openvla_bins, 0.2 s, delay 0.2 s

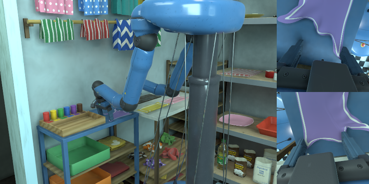R -84 130 1861, -17 98 5, -73 -16 66, 88. L -212 164 1733, 18 89 41, 74 16 -66, 93. Base. Camera 1323, -1 -97 -24

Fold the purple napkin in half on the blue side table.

128 128 128 128 128 128 241 128 124 127 127 127 128 255 128 128 128
